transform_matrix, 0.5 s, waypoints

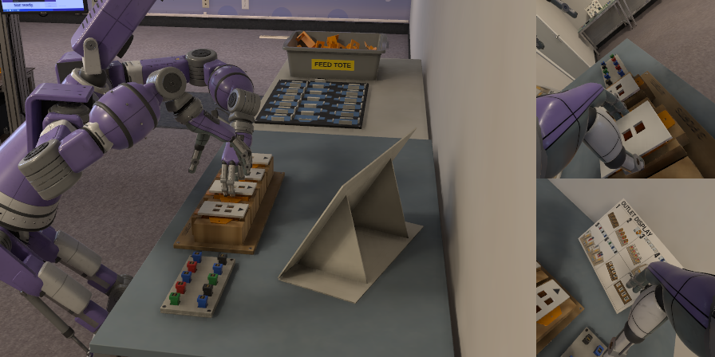R 432 -360 248, 0 0 -100, 100 0 0, 96, tips 15 -12 123, 21 106 124, 4 106 125, -13 107 122. L 463 -100 89, 1 0 -100, 24 97 0, 66, tips 16 -5 124, 24 -86 125, 6 -86 126, -10 -43 56. Base. Camera 441 -1828 843, 6 92 -39, 100 -7 0
right matrix: 0.003 1.000 -0.001 0.432 1.000 -0.003 -0.001 -0.360 -0.001 -0.001 -1.000 0.248; gripper: 0.096; thumb: 0.015 -0.012 0.123; index: 0.021 0.106 0.124; middle: 0.004 0.106 0.125; ring: -0.013 0.107 0.122
left matrix: -0.972 0.237 0.012 0.463 0.237 0.972 -0.001 -0.100 -0.012 0.002 -1.000 0.089; gripper: 0.066; thumb: 0.016 -0.005 0.124; index: 0.024 -0.086 0.125; middle: 0.006 -0.086 0.126; ring: -0.010 -0.043 0.056
base: 0.000 0.000 0.000

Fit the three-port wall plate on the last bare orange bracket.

right matrix: 0.002 1.000 -0.005 0.431 1.000 -0.002 0.001 -0.360 0.001 -0.005 -1.000 0.248
left matrix: -0.972 0.236 0.014 0.463 0.236 0.972 -0.002 -0.100 -0.014 0.001 -1.000 0.083; gripper: 0.051; thumb: 0.016 -0.009 0.124; index: 0.024 -0.084 0.125; middle: 0.006 -0.083 0.126
